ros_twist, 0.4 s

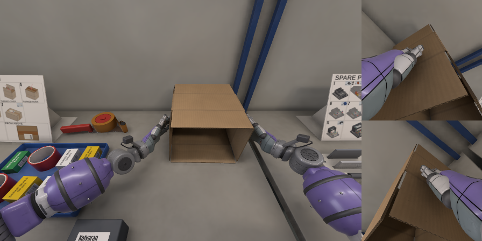R 565 -191 129, 14 99 -3, 98 -14 -14, 31, tips 55 104 74, 27 145 95, 4 156 99, -18 145 97. L 563 25 117, 17 -99 -2, -98 -17 13, 31, tips 56 -104 75, 27 -144 97, 5 -156 99, -17 -146 97. Base. Head 2 40. Camera 170 2 506, 77 2 -64, 3 -100 0

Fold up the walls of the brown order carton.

right_twist: {linear: {x: 0.001, y: 0.006, z: 0.047}, angular: {x: 0.01, y: 0.10, z: 0.00}}
right_gripper: {position: 0.028}
right_thumb: {thumb_x: 0.000, thumb_y: 0.000, thumb_z: 0.000}
right_index: {index_x: 0.000, index_y: -0.002, index_z: 0.000}
right_middle: {middle_x: -0.001, middle_y: -0.004, middle_z: 0.005}
right_ring: {ring_x: 0.000, ring_y: 0.000, ring_z: -0.003}
left_twist: {linear: {x: 0.000, y: 0.001, z: 0.047}, angular: {x: -0.01, y: 0.09, z: 0.00}}
left_gripper: {position: 0.029}
left_thumb: {thumb_x: 0.000, thumb_y: 0.000, thumb_z: 0.000}
left_index: {index_x: 0.000, index_y: 0.000, index_z: 0.000}
left_middle: {middle_x: -0.002, middle_y: 0.005, middle_z: 0.004}
left_ring: {ring_x: -0.002, ring_y: 0.001, ring_z: 0.001}
cmd_vel: {linear: {x: 0.000, y: 0.000}, angular: {z: 0.000}}
head: {pan: 0.00, tilt: 0.00}
